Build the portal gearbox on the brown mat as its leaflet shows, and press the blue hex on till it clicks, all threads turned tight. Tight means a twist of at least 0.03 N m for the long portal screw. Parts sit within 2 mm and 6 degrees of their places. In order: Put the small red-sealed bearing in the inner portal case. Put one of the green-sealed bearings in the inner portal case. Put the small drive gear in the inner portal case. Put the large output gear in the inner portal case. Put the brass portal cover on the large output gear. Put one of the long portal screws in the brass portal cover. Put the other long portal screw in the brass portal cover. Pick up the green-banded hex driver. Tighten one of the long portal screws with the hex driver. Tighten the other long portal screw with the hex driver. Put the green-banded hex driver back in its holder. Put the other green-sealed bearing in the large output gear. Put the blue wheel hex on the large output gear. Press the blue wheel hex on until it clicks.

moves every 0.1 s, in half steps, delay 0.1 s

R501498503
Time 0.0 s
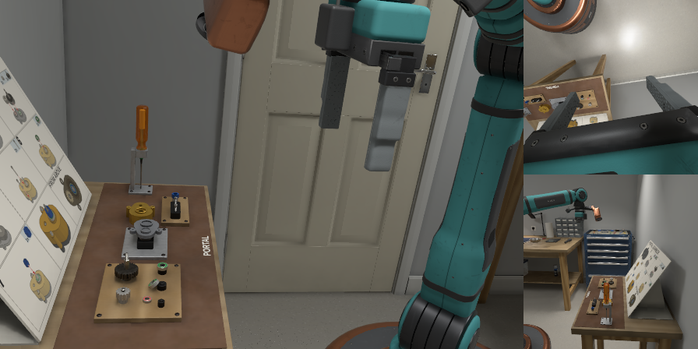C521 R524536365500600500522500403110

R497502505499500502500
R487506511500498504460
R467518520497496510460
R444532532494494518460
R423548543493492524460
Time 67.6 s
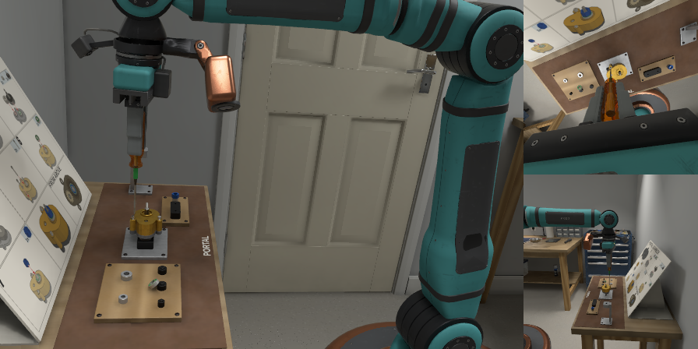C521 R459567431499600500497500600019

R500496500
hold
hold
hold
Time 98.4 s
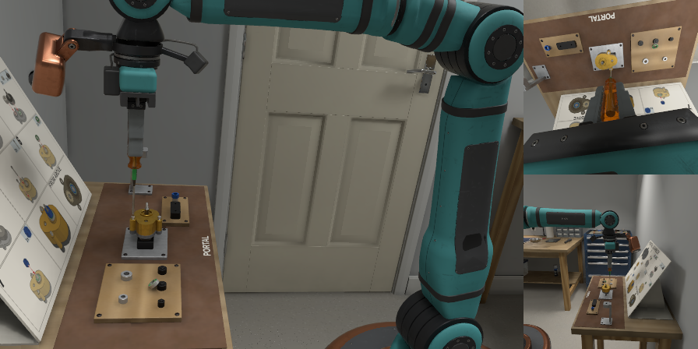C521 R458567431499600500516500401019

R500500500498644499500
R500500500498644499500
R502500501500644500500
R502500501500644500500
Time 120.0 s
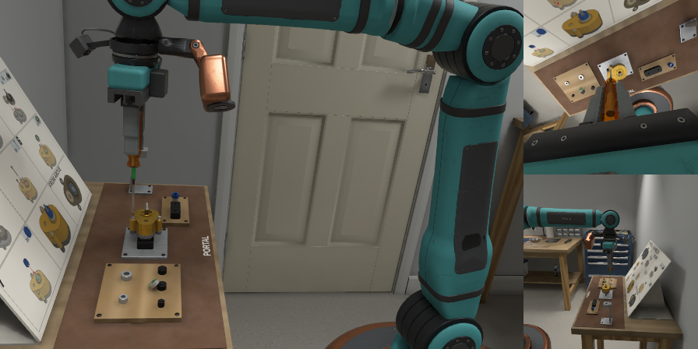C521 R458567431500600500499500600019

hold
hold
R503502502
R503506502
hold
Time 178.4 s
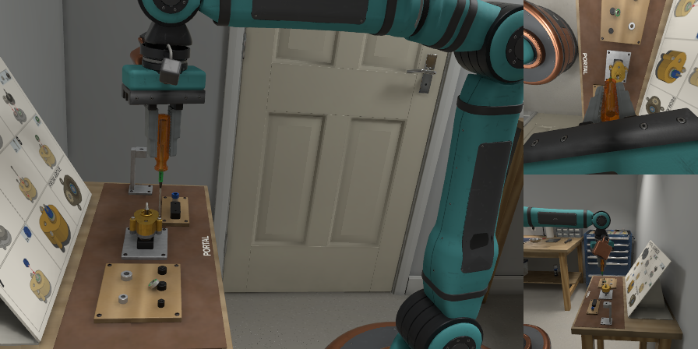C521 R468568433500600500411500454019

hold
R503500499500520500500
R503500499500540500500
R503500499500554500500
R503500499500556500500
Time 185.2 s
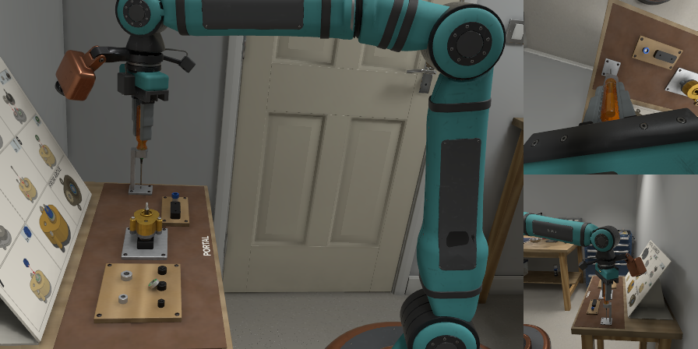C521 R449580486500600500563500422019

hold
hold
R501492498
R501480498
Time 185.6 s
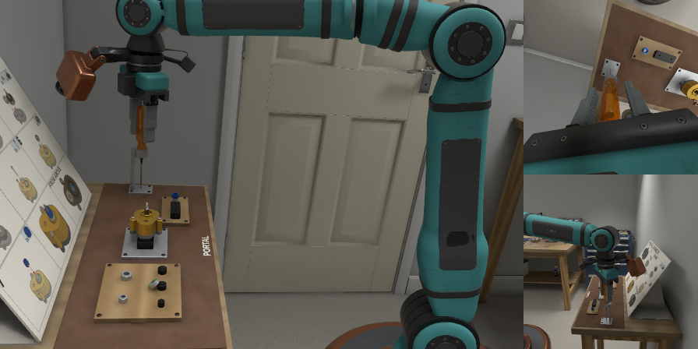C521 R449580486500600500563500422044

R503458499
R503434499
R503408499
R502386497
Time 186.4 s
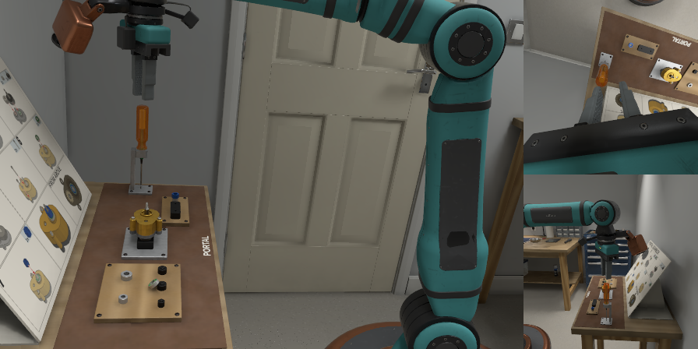C521 R451558480501600499561499421028

R536526368490520497500
R534534367490520497500
R533538369489520498500
R533540369489520498500
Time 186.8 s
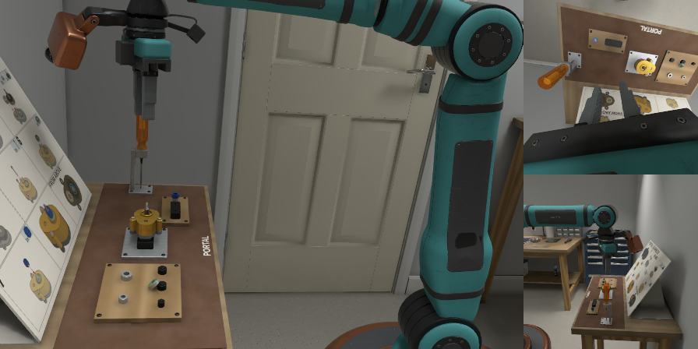C521 R456563458502600494551494414028

R534542371488520497500
R534546371488520497500
R533548373488520500500
R532552375488520500500
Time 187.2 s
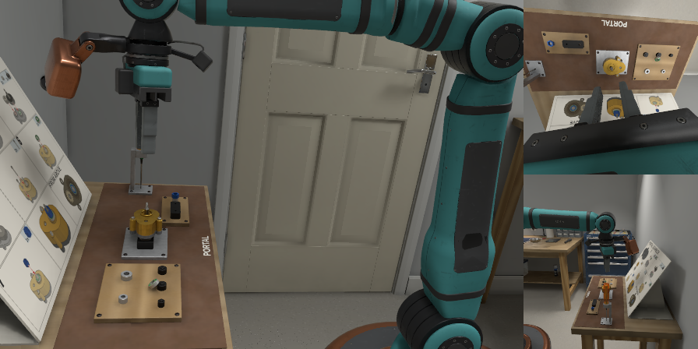C521 R461570437502599488541488410028

R533558378488518500500
R532564379488518500500
R530570386488520500500
R528576393488520500500
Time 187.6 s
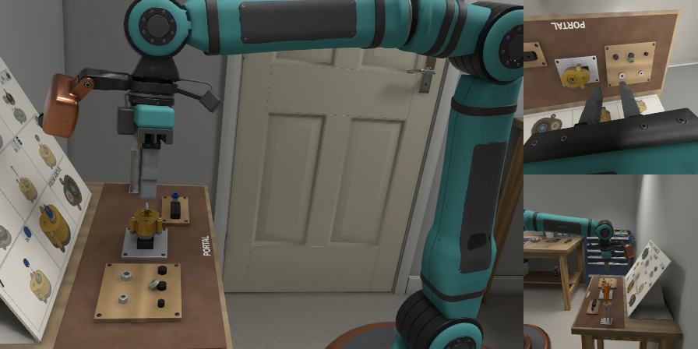C521 R466580416501598482531482407028

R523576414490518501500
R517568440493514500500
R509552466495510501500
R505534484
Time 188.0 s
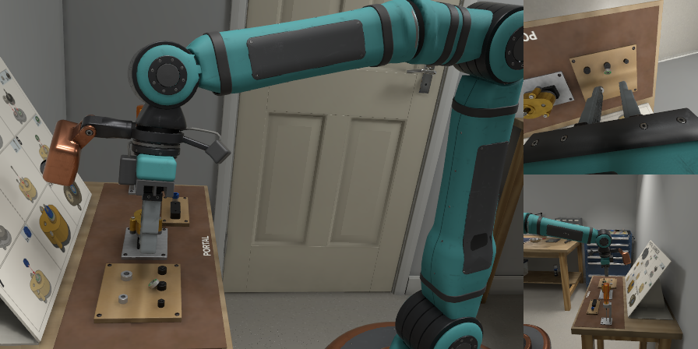C521 R470593402498597477522478405028

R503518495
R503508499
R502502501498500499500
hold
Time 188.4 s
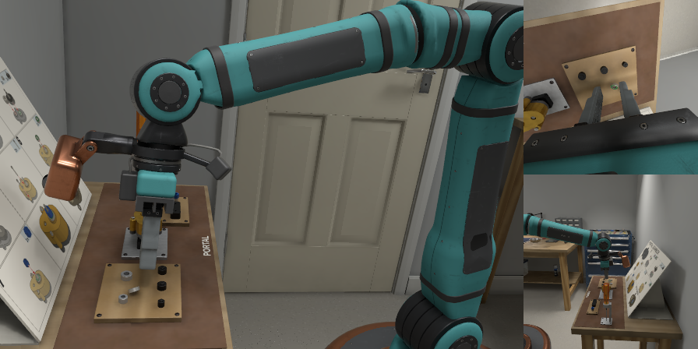C521 R470596401498597476520477405028

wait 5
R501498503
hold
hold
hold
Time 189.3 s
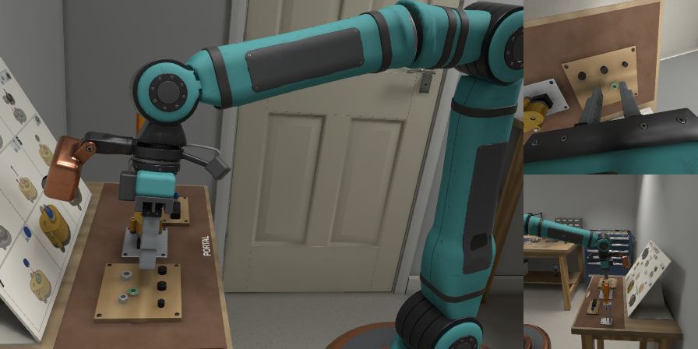C521 R470596401498597476520476405028

R502498501500500504500
R500498500501498510500
R498500496501498517500
R492500493502496524500
R492502490502494532500
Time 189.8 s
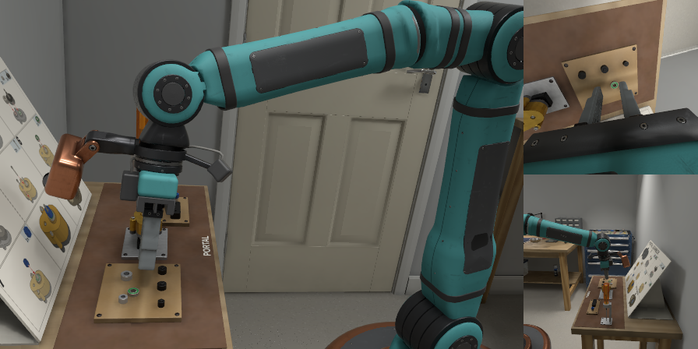C521 R470597401494597476522478405028

R489504491503492539500
R488506488502492543500
R488508488501492545500
R488508488500492547500
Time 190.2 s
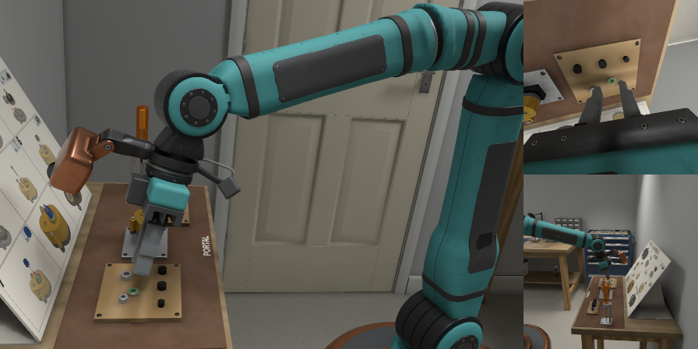C521 R468598399476594477529484406028

R489508491500492547500
R491510492499492546500
R493510491497492545500
R497512494495492539500
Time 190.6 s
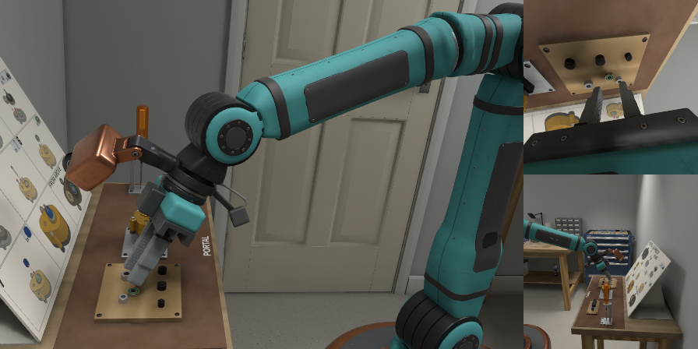C521 R465599397453585476537493407028

R500510496498494531500
R501512498498496520500
R500512500498498511500
R502510501
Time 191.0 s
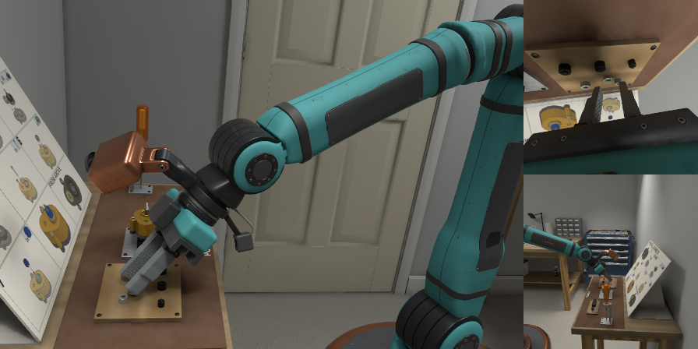C521 R465602396439574472541500409028

R502508501
hold
hold
hold
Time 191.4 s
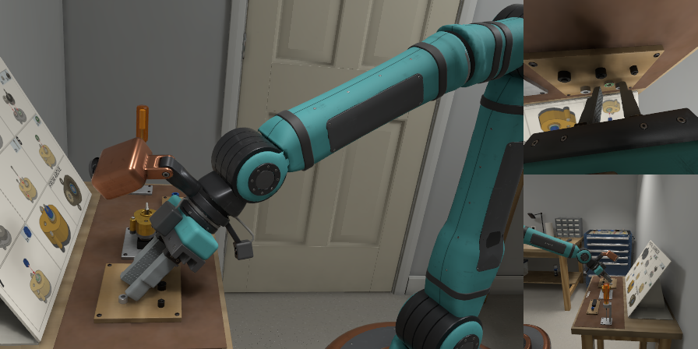C521 R465604396438573472541500409028

hold
R501498503500500500472
hold
hold
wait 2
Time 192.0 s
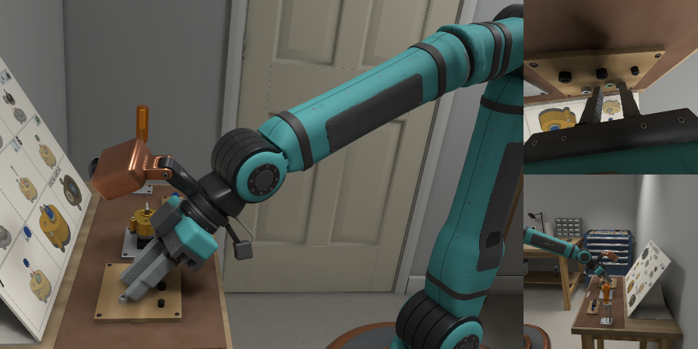C521 R465604396438573472541500409017

hold
R503492499
R502482501
R501464510500502500500
R499446525500506500500
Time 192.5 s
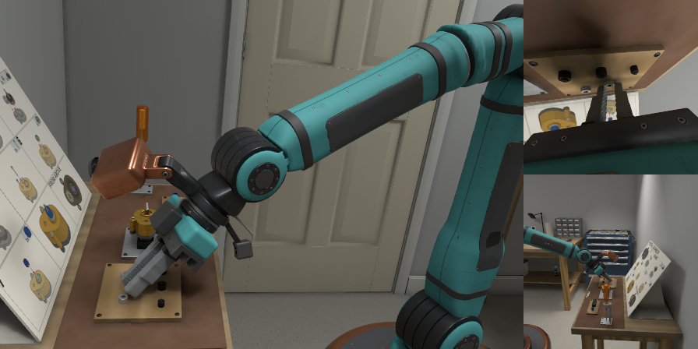C521 R465603396438573472541500409015

R497432549500510500500
R495424576500512500500
R491426597502514501500
R491430613502516501500
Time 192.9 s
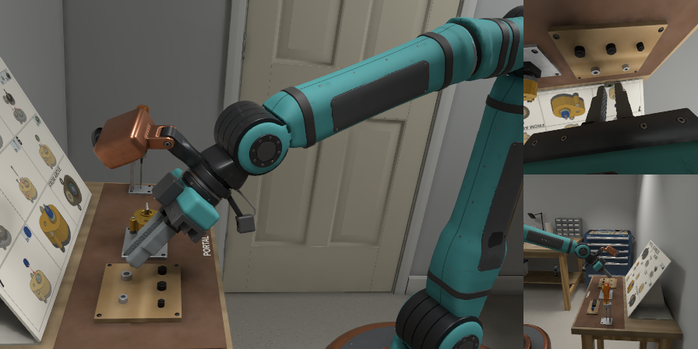C521 R464594403437573474537500407015

R489438621502516501500
R488448626500516500500
R491466618500516500500
R492492600502514501500
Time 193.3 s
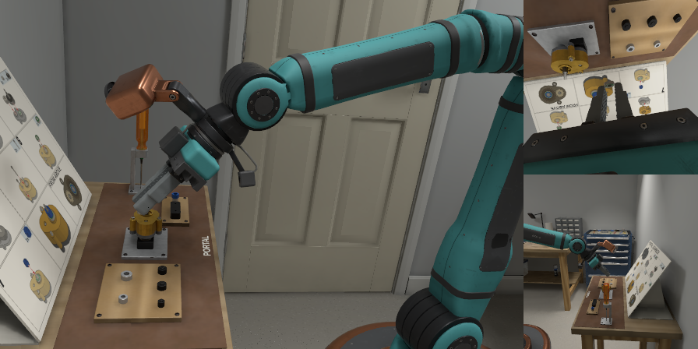C521 R462583422435573480529500404015

R495514571502510501500
R497528540
R500528519
R501522505
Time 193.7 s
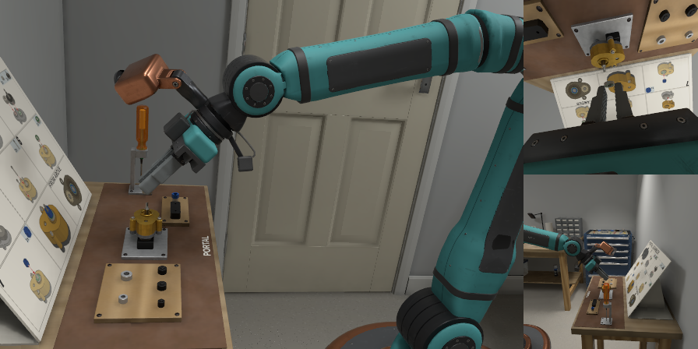C521 R461584435433573484523500403015

R502512501
hold
hold
hold
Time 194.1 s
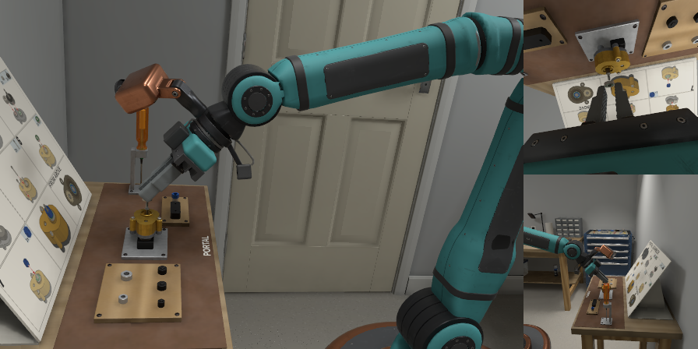C521 R461587436433573484523500403015

hold
R503508499
R503518499
R501528498
R500530500
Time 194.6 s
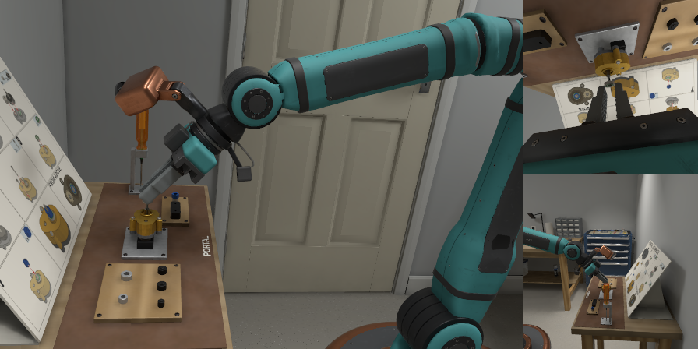C521 R461588436433573484523500403015

R500524500
R502518501
hold
hold
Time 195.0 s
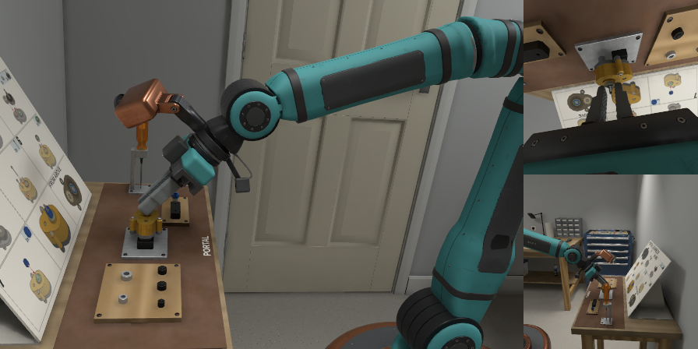C521 R461593436433573484523500403015

hold
R502504501500500500510
R502504501500500500509
hold
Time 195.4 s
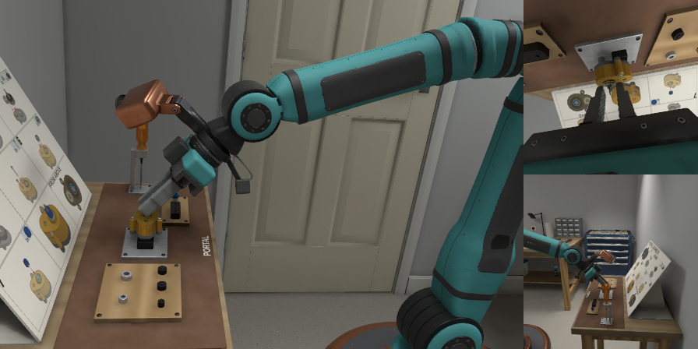C521 R461593436433572484523500403025

hold
R502492501
R502484501
R501464505
R504444514500502500500
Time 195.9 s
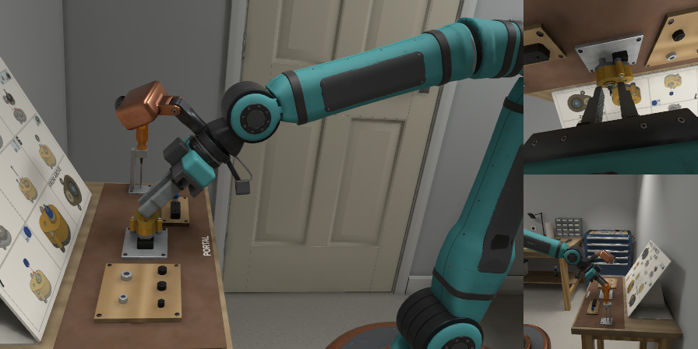C521 R461593436433573484523500403024

R508434537
R515436569501504498500
R518454599
R520474619501504498500
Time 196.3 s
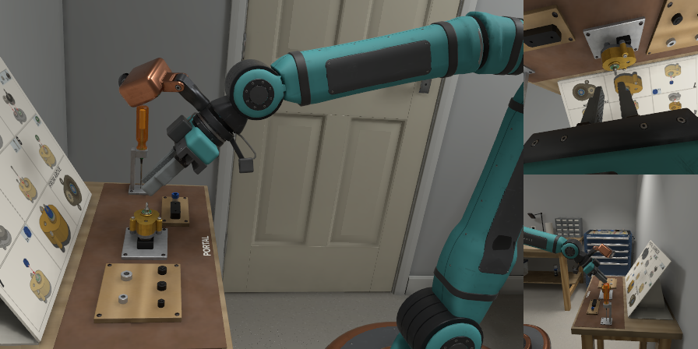C521 R462584441433573485522500402024

R521498626500506500500
R521520626
R520546612501506498500
R516574591
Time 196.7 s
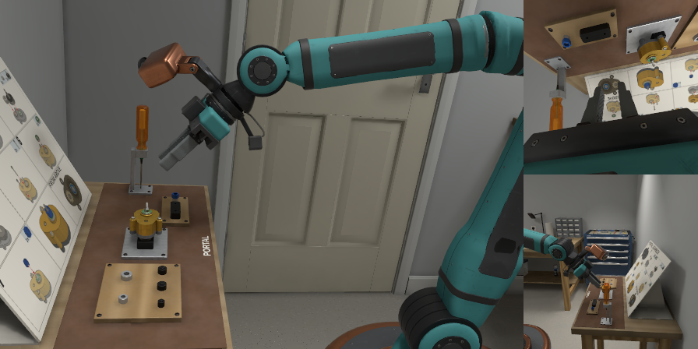C521 R465582461433573486520500402024

R512586563501504498500
R507586535
R504568514
R502546504
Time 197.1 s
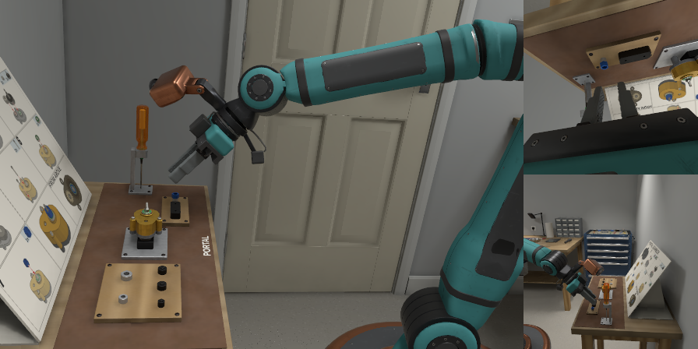C521 R467595473434574488518499402024

R503528499
R503514499
R503508499
hold
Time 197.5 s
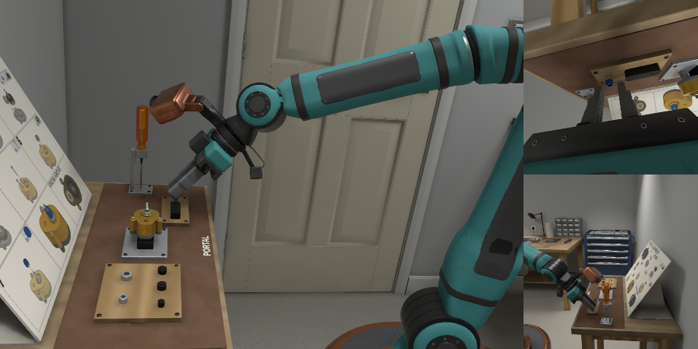C521 R467601473434574488517500402024

hold
hold
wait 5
R503496499500500500477
hold
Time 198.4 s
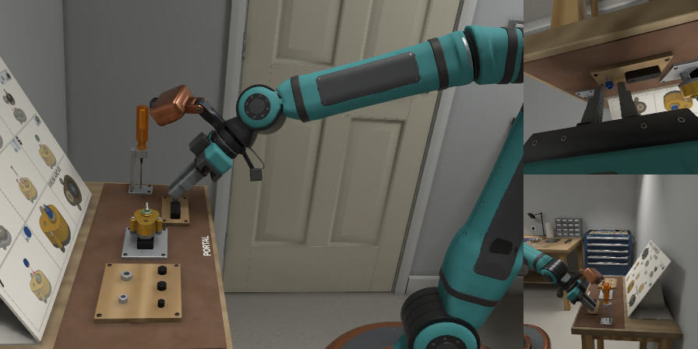C521 R467602473434574488517500402024

hold
hold
R501492498
R501482498
R501464494
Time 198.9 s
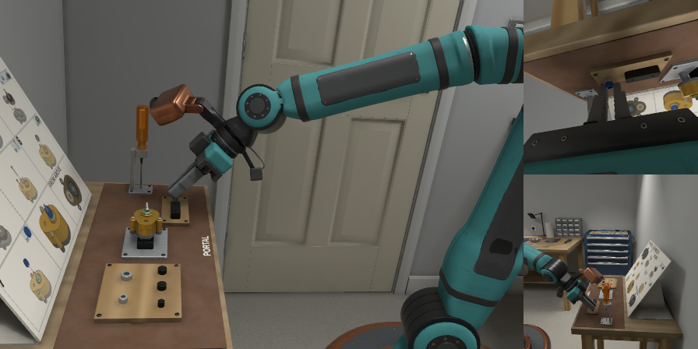C521 R467602473434574488517500402011

R500444484
R495434458
R489436424
R484448393
